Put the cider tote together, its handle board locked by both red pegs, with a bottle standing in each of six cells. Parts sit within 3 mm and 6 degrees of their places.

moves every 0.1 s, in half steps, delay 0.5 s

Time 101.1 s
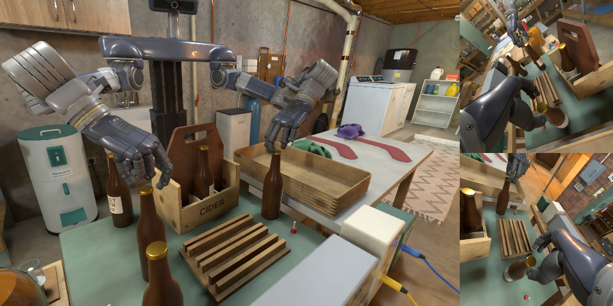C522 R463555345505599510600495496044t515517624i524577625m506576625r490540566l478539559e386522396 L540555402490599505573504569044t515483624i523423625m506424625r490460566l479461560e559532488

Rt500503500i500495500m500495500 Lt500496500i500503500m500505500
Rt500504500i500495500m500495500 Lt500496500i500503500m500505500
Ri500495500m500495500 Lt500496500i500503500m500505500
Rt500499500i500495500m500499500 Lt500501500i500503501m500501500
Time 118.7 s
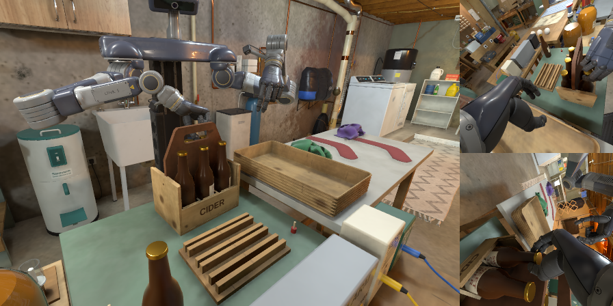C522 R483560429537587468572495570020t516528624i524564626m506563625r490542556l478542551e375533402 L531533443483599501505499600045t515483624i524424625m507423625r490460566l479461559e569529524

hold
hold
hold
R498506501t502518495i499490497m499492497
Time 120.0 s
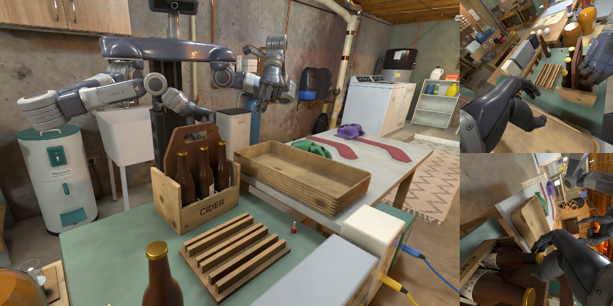C522 R485561430537587468572495569026t513525624i524567625m507565625r490543556l478542551e379533401 L531533443483599501505499600045t515483624i524424625m507423625r490460566l479461559e569530524

R498494501r500500504l501498504
R498470501r500500502
R499442503r500500502
R496416501r500500502l501500502e515444484
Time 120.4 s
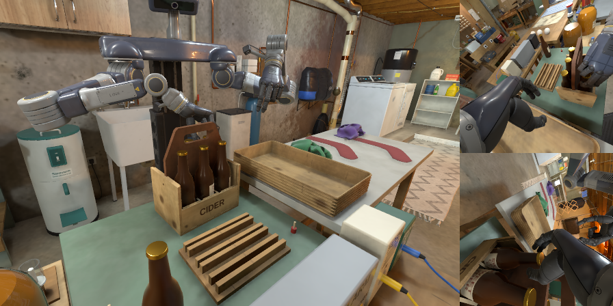C522 R485562430537587468572495569044t515517624i524576626m507576625r490542560l478541554e379533401 L531533443483599501505499600045t515483624i524424625m507423625r490460566l479461559e569529524

R491404493500504500500r500500501e506436487
R471418468498510501500r500499501
R451438444498518501500
R443456427498522501500
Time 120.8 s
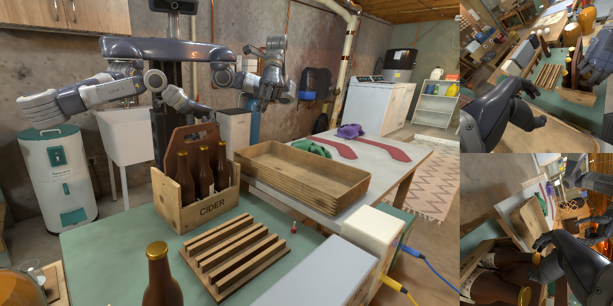C522 R485555430537587468572495569044t515517624i524576626m507576625r490541564l478539558e380530399 L531533443483599501505499600045t515483624i524424625m507423625r490460566l479461559e569529524

R449468416497524499500e445498529
R465480406499526498500e460500524
R482492400498528501500e481500511
R498504398498526501500e496500501
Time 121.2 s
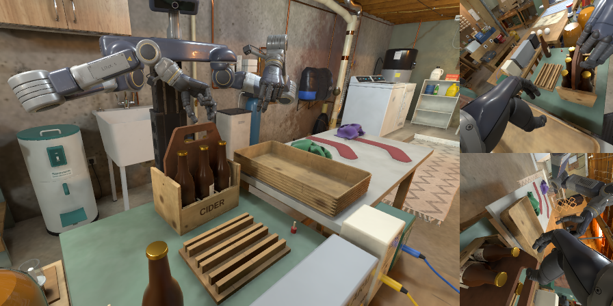C522 R479537423534587465577496564044t515517624i524576626m507576625r490541566l479539559e375520400 L531533443483599501505499600045t515483624i524424625m507423625r490460566l479461559e569529524

R508512397498526501500e509496495
R513516397496526500500e515500490
R511516400496524500500e521500488
R511516400497524499500e527498486
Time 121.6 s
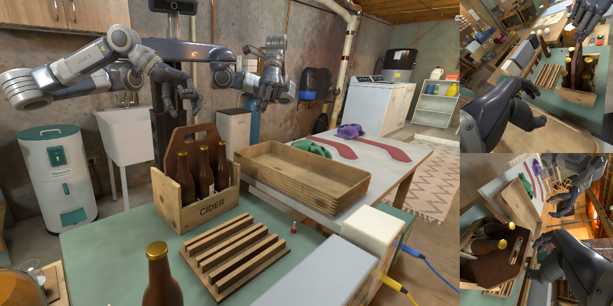C522 R471533402527587458588496548044t515517624i524576626m507576625r490540566l479539559e366520405 L530533443483599501505499600045t515483624i524424625m507423625r490460566l479461559e569530524

R513514399497524499500e528494483
R513516399496524500500
R513514399496526500500
R513514399497526499500
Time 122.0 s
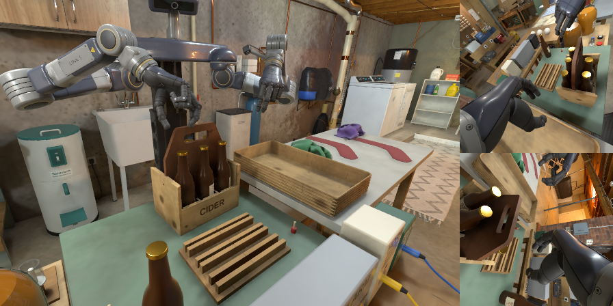C522 R473536379518586453595497530044t515517624i524576626m507576625r490540566l479539559e369520403 L530533443483599501505499600045t515483624i524424625m507423625r490460566l479461559e569529524

R513516399497524499500e550492479
R515516398496524500500e554488480
R515514398496524500500
R513516399497524499500
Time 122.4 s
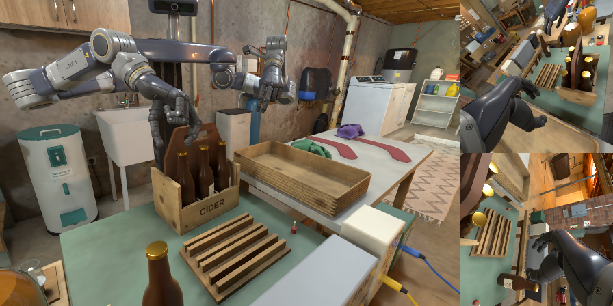C522 R475540355509585449599497512044t515517624i524576626m507576625r490540566l479539559e376519399 L530533443483599501505499600045t515483624i524424625m507423625r490460566l479461559e569530523

R513516399497524499500
R515520403496524500500
R514528413496522500500e578498492
R509538445497514499500e554504497
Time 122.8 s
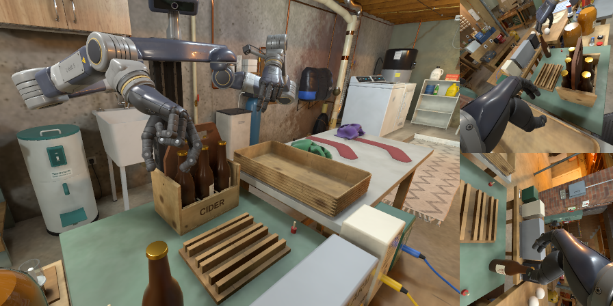C522 R478543332499585447600497493044t515517624i524576626m507576625r490540566l479539559e387518395 L530533443483599501505499600045t515483624i524424625m507423625r490460566l479461559e569529524

R504542477497506499500
R500528496
hold
hold
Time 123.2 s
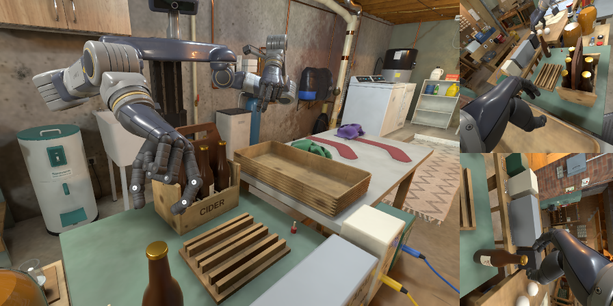C522 R481550309489584447597497474044t515517624i524576626m507576625r490540566l479539559e403518392 L531533443483599501505499600045t515483624i524424625m507423625r490460566l479461559e569529524

hold
hold
R498514501t500505500i500495500m500495500
R496530500498500501500
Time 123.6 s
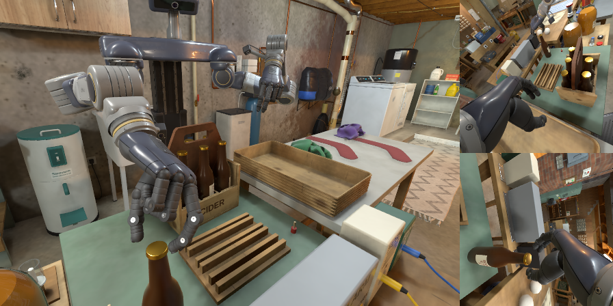C522 R481555307488584447596496473044t515517624i524576626m507576625r490540566l479539559e406520393 L530533443483599501505499600045t515483624i524424625m507423625r490460566l479461559e569529524

R496534501i500495500m500495500
R499530503t500504500i500494500m500495500
R499518503i500495500m500495500
Rt500504500i500494500m500495500
Rt500504500i500494500m500495500
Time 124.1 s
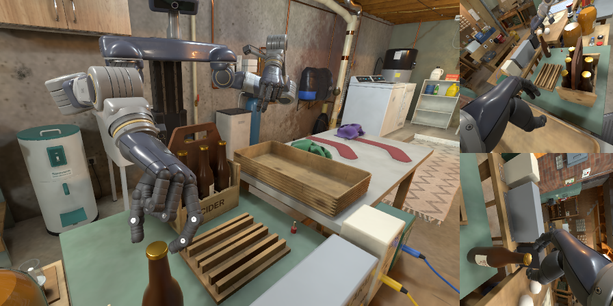C522 R481557306488584447596496473040t515519624i524574626m507574625r490540566l479539559e406522393 L531533443483599501505499600045t515483624i524424625m507423625r490460566l479461559e569529524

Rt500504500i500494500m500495500
Rt500499500i500499500m500495500
Rm500495500
Rt500506499i499495499m500498499
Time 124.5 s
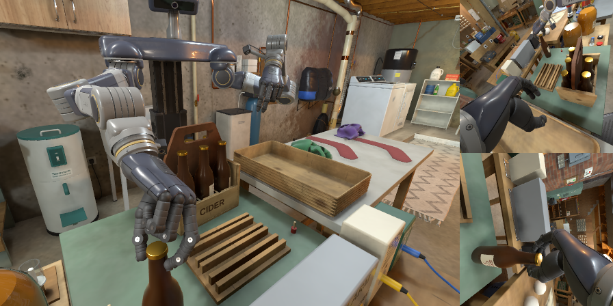C522 R481563306488583446596497473029t515523624i524567626m507568625r490540566l479539559e406524393 L530533443483599501505499600045t515483624i524424625m507423625r490460566l479461559e569529524

Rt501517496i499490497m499496497r500500498l500500498
Rt502522495i499489497m499494497r500500497
Rt502520495m499493497l501500497
R498492505i498488496m500492497r500500497
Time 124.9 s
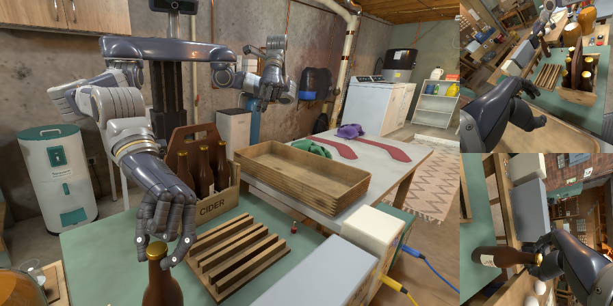C522 R481563306488583446596496473025t515523624i524565626m507562626r490540566l479539559e406524393 L531533443483599501505499600045t515483624i524424625m507423625r490460566l479461559e569529524

R496484508t502519494r500500497l501501498
R490474514500496500500t502520494i498487496l500500498
R483464528500494500500t502523492i498486495m499491496r500500497l500500498
R472460545499490498500t502525492i497485495m499490496l500500498e448490503 L498498505
R461456562500486500500t502526491r500501497l500501498e431492509
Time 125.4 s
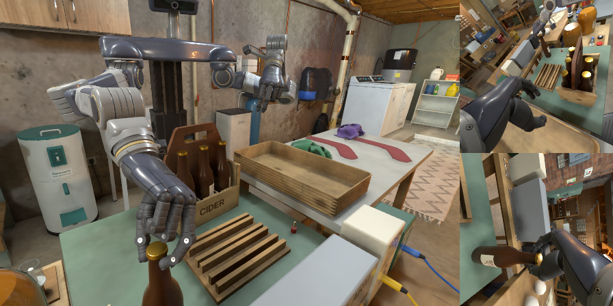C522 R480563306488584446596497473021t515527624i524564626m506562625r490540563l479539557e405524393 L531533443483599501505499600045t515483624i524424625m507423625r490460566l479461559e569529524

R452460576500482500500t502525491i497484494l500501498e419502518
R445470587502480499500r500501498l500501498e412510527
R439478593503478501500e412512533
R438480596503476501500e420512537
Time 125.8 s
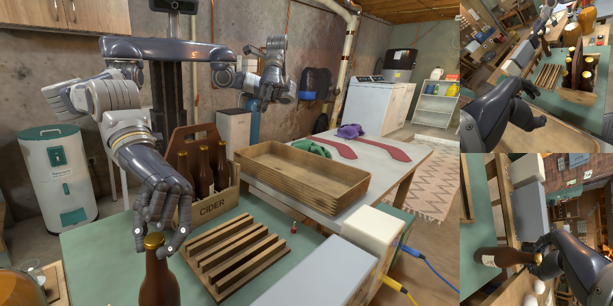C522 R478558310490584446597497476020t516527624i525563626m506562625r490540560l479539554e397523393 L531533442483599502505499600045t515483624i524424625m507423625r490460566l479461559e569529524

R440480595503476501500r500501499l500501499e421514545
R440480595503476501500e427516549
R440480595503476501500e434516551
R440480595504476499500r499501499e438518556
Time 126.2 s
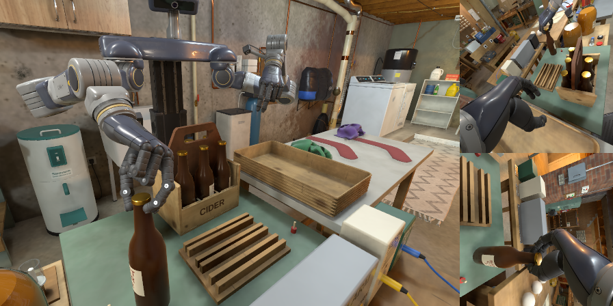C522 R467551327497584445599496490020t516527624i524563626m506561625r490541557l478541552e377524399 L530533443483599501505499600045t515483624i524424625m507423625r490460566l479461559e569530524

R440480595504476499500e445518557
R440480595503476501500e450518559
R440480595503476501500e453520563
R440480595503476501500e459518562
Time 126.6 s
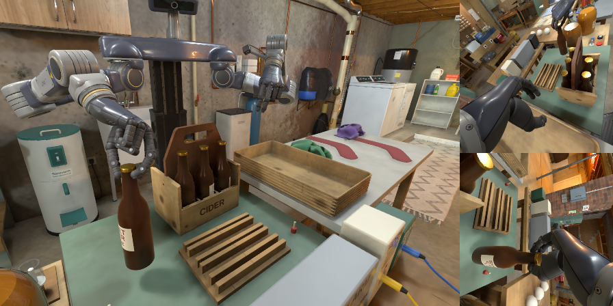C522 R454548347506584446600497508020t516527624i525563626m506561625r490542556l478542551e361528410 L530533443483599501505499600045t515483624i524424625m507423625r490460566l479461559e569530524

R444480596503476501500e467516559
R453478597503476501500e474514555
R469478599504474499500e480510548
R488478599504474499500e487506533
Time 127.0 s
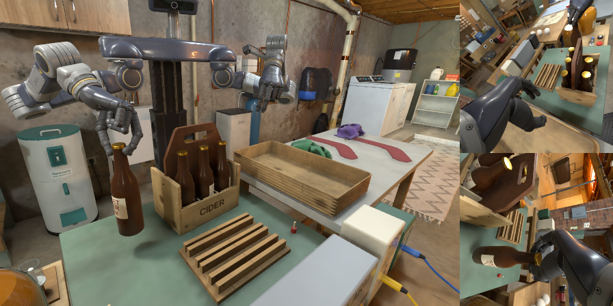C522 R441544368516585449597497525020t515527624i525563626m506561625r490542556l478542551e349532424 L530533443483599501505499600045t515483624i524424625m507423625r490460566l479461559e569529524

R509478597503474501500e493498511
R530476596503474501500e500488489
R548478582504476500500e507480467
R563482564504478499500e518472446
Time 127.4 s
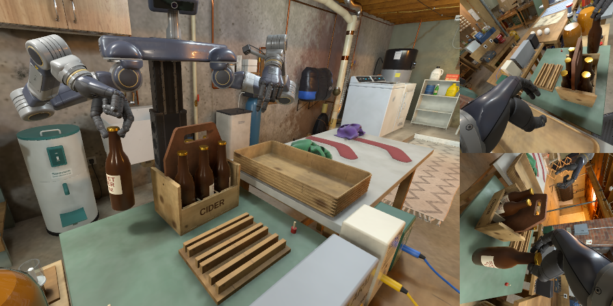C522 R430541388524585454591498542020t515527624i525563626m506561625r490543556l478542551e342536438 L530533443483599501505499600045t515483624i524424625m507423625r490460566l479461559e569529524

R567488543502482499500e525470435
R565494520502486499500e534472432
R559498499502490499500e536478437
R552502478499494498500e536484448
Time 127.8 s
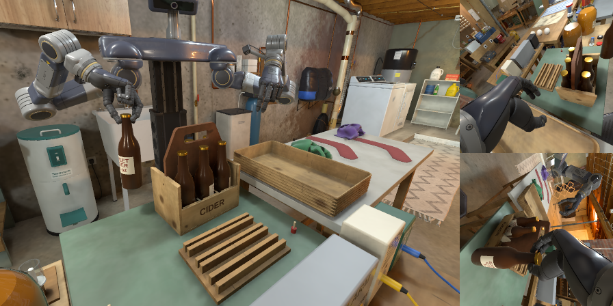C522 R434537409532586460581497559020t515527624i525563626m506561625r490543556l478542551e342534437 L530533443483599501505499600045t515483624i524424625m507423625r490460566l479461559e569529524

R542504469e534488459
R534504470e527492469
R523504476
R514502486
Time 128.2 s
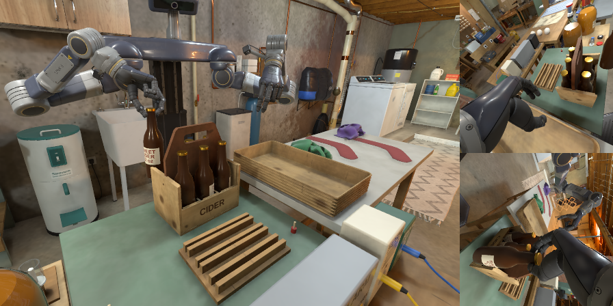C522 R448536416536587466573496568020t516527624i525563626m506561625r490543556l478542551e349528423 L531533443483599501505499600045t515483624i524424625m507423625r490460566l479461559e569529524

R506498493500500500500
R502496499
hold
hold
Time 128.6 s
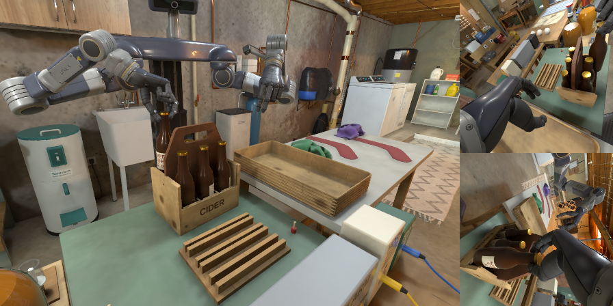C522 R458537410537587467572496569020t516527624i525563626m506561625r490543556l478542551e354526415 L530533443483599501505499600045t515483624i524424625m507423625r490460566l479461559e569529524

R498498501
R499500496
R498504494
R498508494
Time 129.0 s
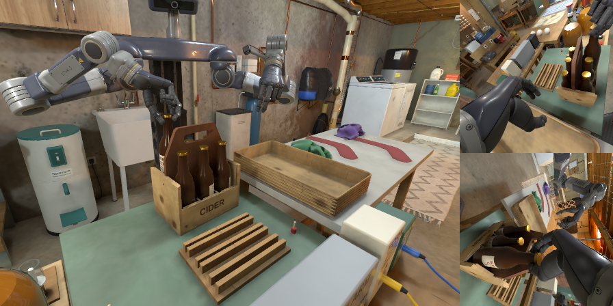C522 R459538408537587467572496570020t515527624i525563626m506561625r490543556l478542551e356526414 L530533443483599501505499600045t515483624i524424625m507423625r490460566l479461559e569529524

R500514494499500498500
R500518496
R499518496
R499516498e497510503
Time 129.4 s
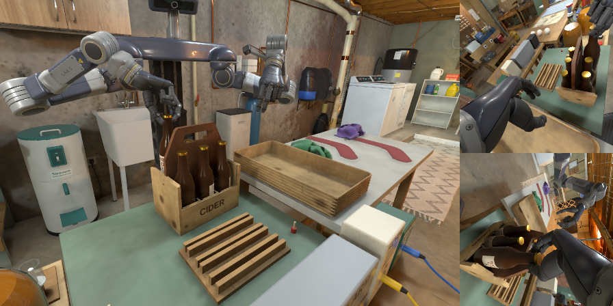C522 R459539407537587467572496569020t515527624i525563626m506561625r490543556l478542551e356527414 L530533443483599501505499600045t515483624i524424625m507423625r490460566l479461559e569529524

R498512501t501525492i496483494r500501500e497506503
R499508503e499508503
Re500504500
hold
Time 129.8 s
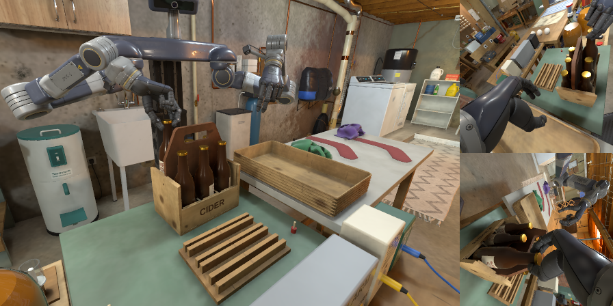C522 R460543405538586466572495570020t515527624i525563626m506561625r490543556l478542551e356531416 L530533443483599501505499600045t515483624i524424625m507423625r490460566l479461559e569529524

hold
hold
R501516508
R501538515e494522513
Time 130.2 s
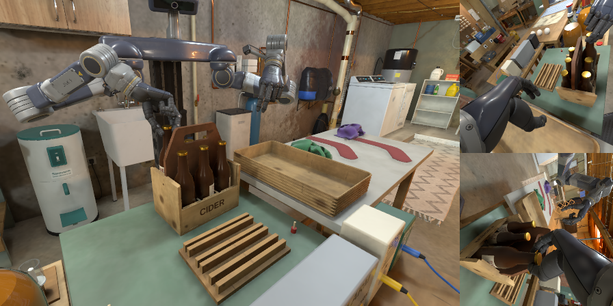C522 R460546404538586466572495569020t515527624i523563626m506561625r490543556l478542551e355533416 L530533443483599501505499600045t515483624i524424625m507423625r490460566l479461559e569529524

R502548516e494528517
R502546516e496530518
R504536516e499526513
R502524512e499516509
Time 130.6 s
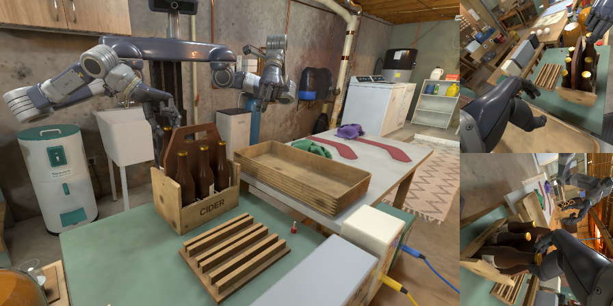C522 R460548405538586466572496569020t515527624i523563626m506561625r490543556l478542551e355534417 L530533443483599501505499600045t515483624i524424625m507423625r490460566l479461559e569529524

R501514508e498510505
R499508503e499504503
R496504500502500499500e499504503
R493504494e499502503
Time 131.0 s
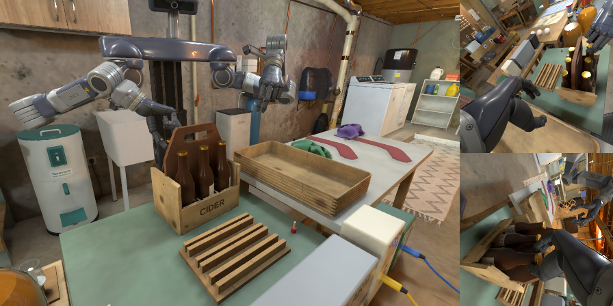C522 R461558408538586466572496569020t514527624i523563626m506561625r490543556l478542551e354540421 L530533443483599501505499600045t515483624i524424625m507423625r490460566l479461559e569529524

R492504490
R491504488t506526492i499485495
hold
R497504499
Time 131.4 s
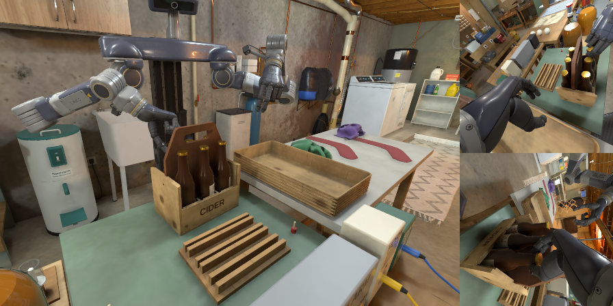C522 R460560408538586466572495569020t512527624i523562626m506561625r490543556l478542551e354541422 L530533443483599501505499600045t515483624i524424625m507423625r490460566l479461559e569530524

hold
hold
R497508499t503514496i498492497m500495498
Rt500501500i499500500m500499500
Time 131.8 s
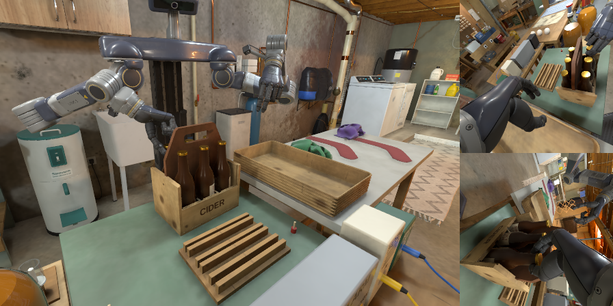C522 R459561406539586467572495569020t513527624i524562626m506561625r490543556l478542551e354541423 L530533443483599501505499600045t515483624i524424625m507423625r490460566l479461559e569530524

Rt500498500i500502500m500501500
R499508498t500497500i501503500m500503500
Rt501497500i501504500m500504500
Rt501494500i500509500m500509500r500499502l500499501
Rt502493500i499512500m500512500r500500504l501497503
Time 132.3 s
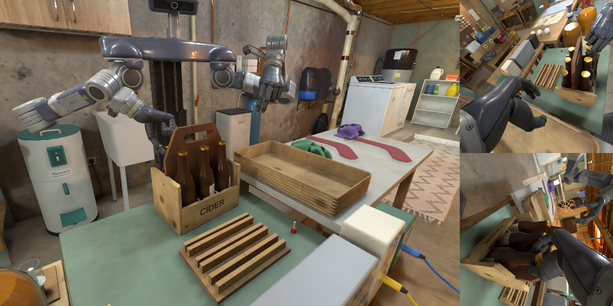C522 R459561406539586467572494569021t513526624i524563626m506561625r490543556l478542551e354542423 L530533443483599501505499600045t515483624i524424625m507423625r490460566l479461559e569530524

Ri499509500r500499504l500499504
Rt501497500r500497504l501499503
R499496503t501500500r500497504l501500506
R499474503r500500503
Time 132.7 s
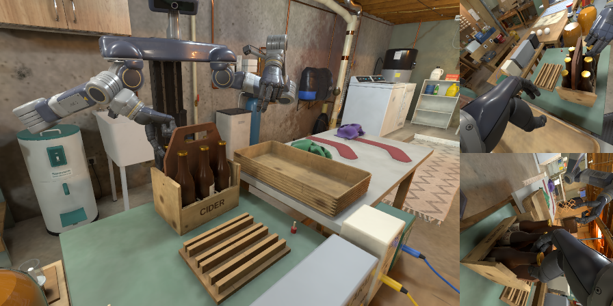C522 R459562405538586467572495569030t513522624i524568626m506566625r490543556l478542551e354542423 L531533443483599501505499600045t515483624i524424625m507423625r490460566l479461559e569530524

R499446503i500499500r500501504
R498424501r500500502e504452471
R497414499r500500502e505444468
R486432490r500499501e501462485
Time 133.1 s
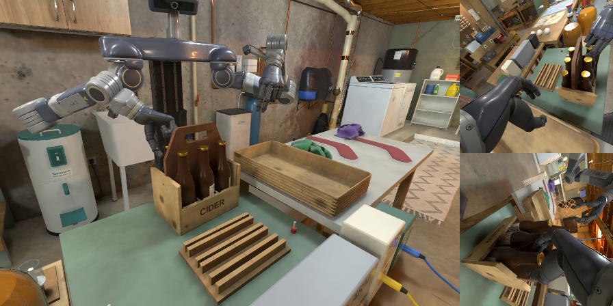C522 R459562405538586467572495569045t514517624i523577626m506576625r490540562l479539555e354542423 L530533443483599501505499600045t515483624i524424625m507423625r490460566l479461559e569529524

R476460481r500500501e496484500
R479484484e495496504
Re500500500
hold
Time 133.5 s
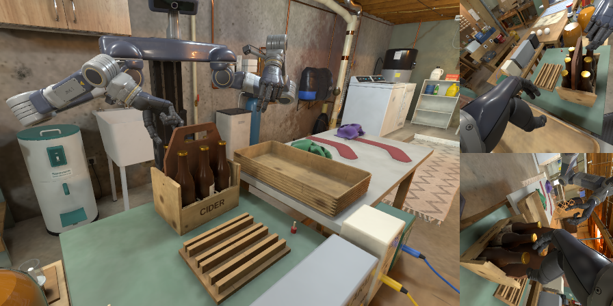C522 R459547405538586467572495569044t515517624i523576626m506576625r490540565l479539559e354533417 L530533443483599501505499600045t515483624i524424625m507423625r490460566l479461559e569530524

R501498502
Lm500500501
Lt500502501i499496501m499504499
R499500503 Lt500510502i497487502m499519489
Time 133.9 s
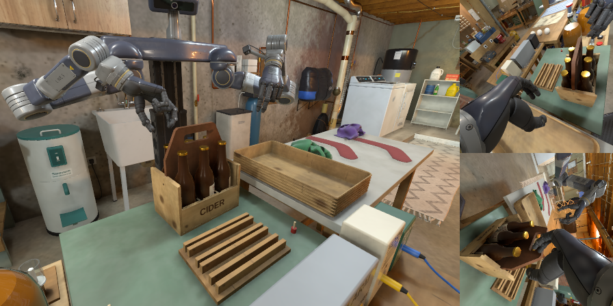C522 R455541402538586467572495569044t515517624i523576626m506576625r490540566l479539559e353531418 L530533443483599501505499600045t515483624i524424625m507423625r490460566l479461559e569530524

Lt500521501i495477501m499528473
Lt501524499i494479499m500528458
Lt501519497i494484496m501515462
Lm501506480
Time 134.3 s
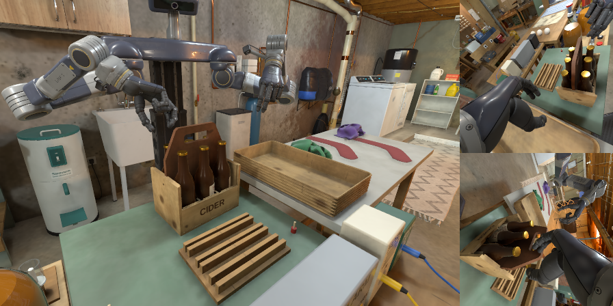C522 R456541402538586467572495569044t515517624i523576626m506576625r490540566l479539559e353531418 L530533443483599501505499600045t514484624i524423625m506424625r490460566l479461559e569530524

Lm500502493
Lm500500496
hold
Rt500497501i500504501m500497499
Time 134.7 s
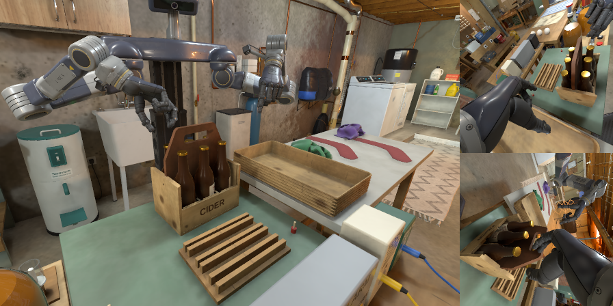C522 R456541402538586467572495569044t515517624i523576626m506576625r490540566l479539559e353531418 L530533443483599501505499600065t515507624i517399626m506456584r490460566l479461559e569530524

Rt500489501i498513501m499484490
Rt500479501i495523500m499470470
Rt500475499i494523498m500472460
Rt500480497i494517496m501486465
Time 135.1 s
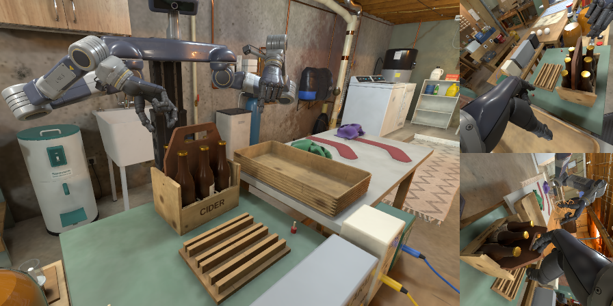C522 R455541402538586467572495569044t515517624i523576626m506576625r490540566l479539559e353531418 L530533443483599501505499600069t515512623i515399625m506457575r490460566l479461559e569530524

Rm501496478
Rt500496499
Ri499503499m500499495
R498498501 L500500500t500497501i500502500
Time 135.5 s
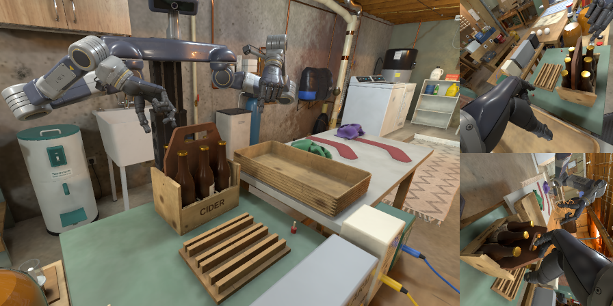C522 R456541402538586467572495569060t515498626i519598626m505548597r490540566l479539559e353531418 L530533443483599501505499600069t515512623i515399625m506456574r490460566l479461559e569530524

R489496493505506502500 L506516487499502496500t500489501i500511500
R478494482510512505500 L510534471497504493500
R468492471515518507500 L517550453498506490500t500487500
R459490466518522508500e486476509 L521562443498506488500t500489500i500508499e493518477
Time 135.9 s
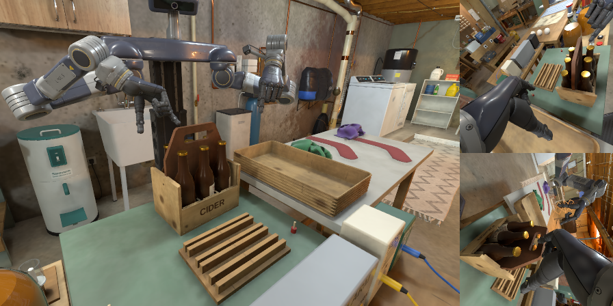C522 R455541402538586467572495569070t515488623i516602625m506544576r490540566l479539559e353531418 L530533443483599501505499600069t515512623i515399625m506456574r490460566l479461559e569530524

R456488463521524509500e485470510 L522568438497506486500t500488500i500512500
R457488465521524511500 L522568438497508486500t500487500i500513500
R457488465521526511500 L522568438497508486500t500489500i500512500
R456488463521526509500 L524568438496508484500t500490500i500505500
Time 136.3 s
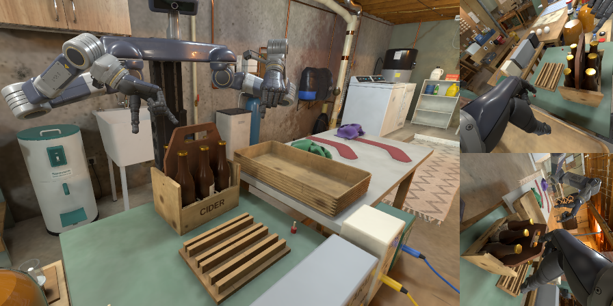C522 R451541398533590470578492563071t515488623i515605624m506544575r490540566l479539559e352529419 L533540436488599501508500600052t515500624i515410625m506456574r490460566l479461559e568533521

R456488463521524509500e494472502 L524570438494508485500t500492500i500505500
R458488462521524509500e497468499 L522570438495506487500t500498499i500505499
R458488462521526509500e499470498 L522568438497506486500t500501500i500502500
R457490465521524511500e499472498 L524568438497508486500t500497500i500504500
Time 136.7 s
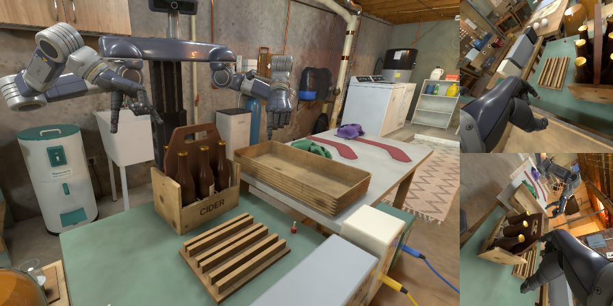C522 R441538390521596481589490545071t515488623i515605624m506544575r490540566l479539559e349523421 L539555422497600500513500599031t515486624i515424625m506456574r490460566l479461559e567537515

R456490463521524511500 L524568440494508485500t501487498i501511498m500500498r500500498l500500498
R458488462521524509500 L524568440494508485500t500499500i500501500m500500501r499500500l500501500e480512458
R459488464519524510500 L524568438495508487500t499501500i499497500m500500501r500500501e479506455
R460490468519522510500 L524568438495506487500t499505501l500500501
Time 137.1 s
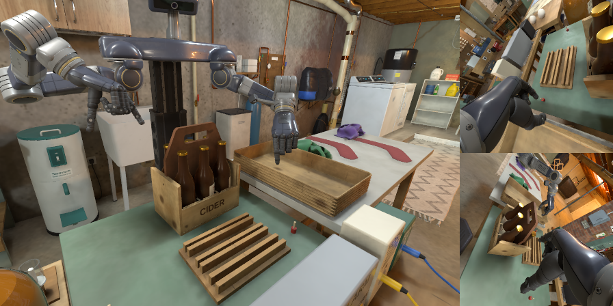C522 R431536382512599494596490526071t515488623i515605624m506544575r490540566l479539559e348518421 L544571408508600498519500598022t515480624i516429625m506457574r490460566l479461559e563541507

R467492474516518509500 L522570445495506487500
R476494481511514507500 L517572455496506489500
R488496492 L512562474
R496496500501502502500 L505548492
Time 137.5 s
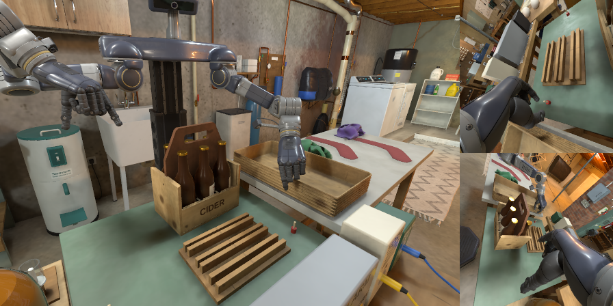C522 R421534374504600509600495507071t515488623i515605624m506544575r490540566l479539559e349512420 L550586394518598495526500597017t515476624i516432625m506457574r490460565l479461559e559544497

R500498504 L503528501
L500508504499500498500
hold
L501498502
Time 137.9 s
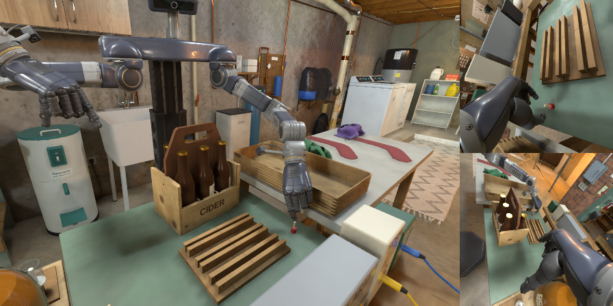C522 R416533369501598517600500496071t515488623i515605624m506544575r490540566l479539559e350509419 L553602383525597493529499596020t515478624i515429625m506457574r490460566l479461559e553548489

hold
hold
hold
hold
